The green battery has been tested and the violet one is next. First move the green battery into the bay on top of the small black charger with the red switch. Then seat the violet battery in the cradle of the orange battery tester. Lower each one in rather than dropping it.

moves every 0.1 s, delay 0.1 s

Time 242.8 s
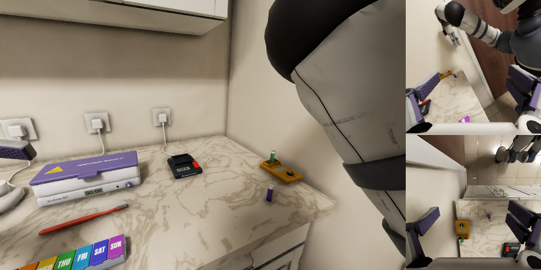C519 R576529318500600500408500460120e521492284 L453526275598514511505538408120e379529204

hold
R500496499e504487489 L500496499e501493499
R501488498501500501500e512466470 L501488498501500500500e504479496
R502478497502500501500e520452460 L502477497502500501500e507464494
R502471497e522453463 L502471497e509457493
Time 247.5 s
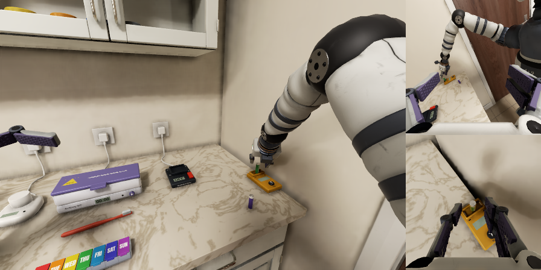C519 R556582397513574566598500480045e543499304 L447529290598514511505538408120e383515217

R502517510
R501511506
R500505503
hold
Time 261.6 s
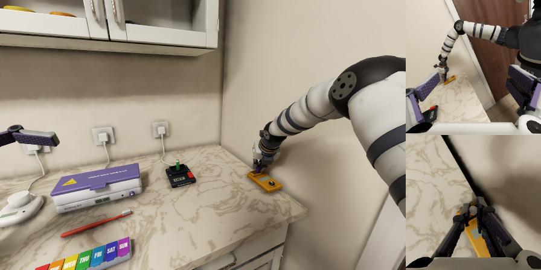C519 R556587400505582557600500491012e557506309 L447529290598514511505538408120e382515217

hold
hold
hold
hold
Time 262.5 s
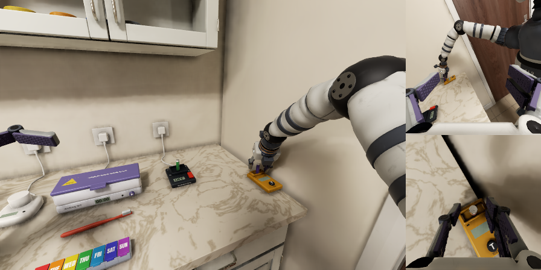C519 R556586399505582557600500491049e557505308 L447529290598514511505538408120e382515216

R499477495
R499469492500500500540
R497463489500500500540
R494461486499501500540
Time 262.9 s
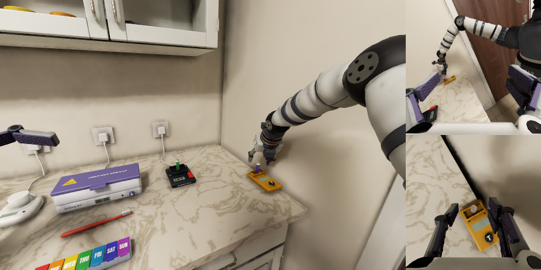C519 R555574397505582558600501491081e558498303 L447529290598514511505538408120e382515217

R492462482499501500539
R491465481
R492473485
R494482490
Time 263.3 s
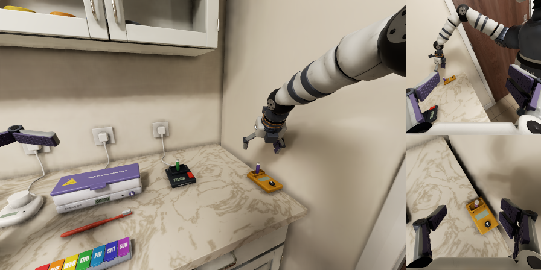C519 R552560390505582558600501490119e557489294 L447529290598514511505538408120e382515217

R497492495
hold
hold
hold
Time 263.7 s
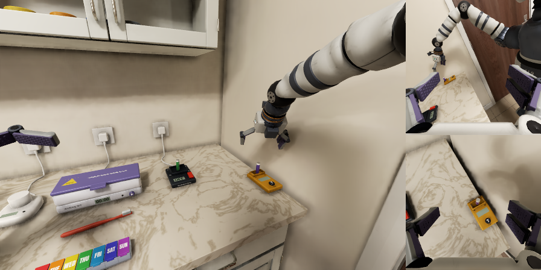C519 R551558388505582557600501490120e557488292 L447529290598514511505538408120e382515217

hold
hold
hold
hold
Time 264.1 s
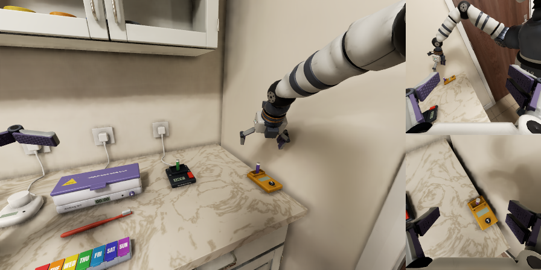C519 R551558388505582557600501490120e557488292 L447529290598514511505538408120e382515217

hold
hold
hold
hold
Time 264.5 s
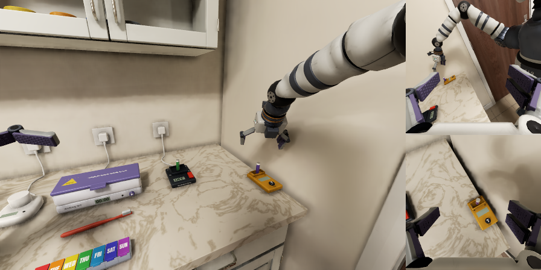C519 R551558388505582557600501490120e557488292 L447529290598514511505538408120e382515217

done
